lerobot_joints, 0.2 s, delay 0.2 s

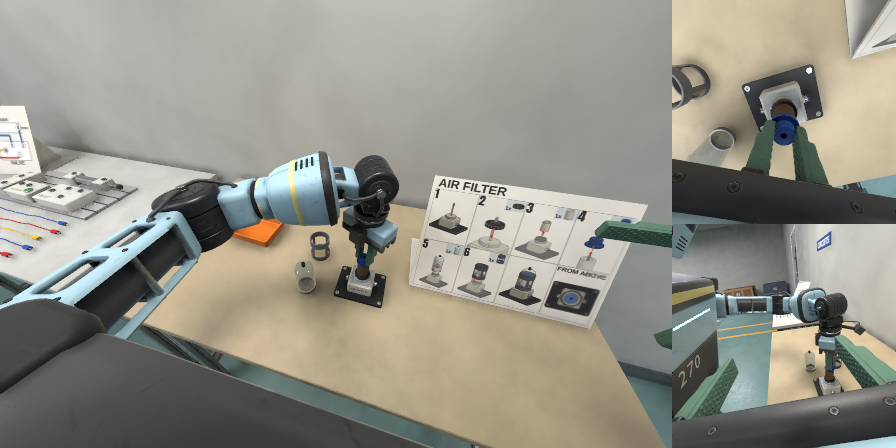R joints 35 43 17 125 -51 79 -39, 342 -231 1226, 6 100 -7, 99 -5 9, 110. L joints 95 17 -79 87 -101 97 38, 494 47 989, 0 0 -100, -50 -86 0, 21. Torso joints 480. Base. Head 15 42. Camera 142 22 1408, 71 20 -67, 26 -96 0
{"right_j1.pos": 34.6, "right_j2.pos": 42.9, "right_j3.pos": 16.6, "right_j4.pos": 125.0, "right_j5.pos": -51.1, "right_j6.pos": 78.6, "right_j7.pos": -39.4, "right_grip.pos": 100, "left_j1.pos": 95.4, "left_j2.pos": 16.9, "left_j3.pos": -79.1, "left_j4.pos": 87.3, "left_j5.pos": -100.7, "left_j6.pos": 97.3, "left_j7.pos": 38.5, "left_grip.pos": 19, "t1.pos": 479.8, "forward.pos": 0.0, "left.pos": 0.0, "turn_left.pos": 0.0, "pan.pos": 15.3, "tilt.pos": 42.2}

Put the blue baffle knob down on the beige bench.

{"right_j1.pos": 34.6, "right_j2.pos": 42.9, "right_j3.pos": 16.6, "right_j4.pos": 124.9, "right_j5.pos": -51.2, "right_j6.pos": 78.7, "right_j7.pos": -39.5, "right_grip.pos": 100, "left_j1.pos": 93.6, "left_j2.pos": 16.4, "left_j3.pos": -76.3, "left_j4.pos": 87.2, "left_j5.pos": -103.0, "left_j6.pos": 99.4, "left_j7.pos": 85.8, "left_grip.pos": 0, "t1.pos": 480.0, "forward.pos": -0.1, "left.pos": 0.0, "turn_left.pos": 0.0, "pan.pos": 15.2, "tilt.pos": 42.2}
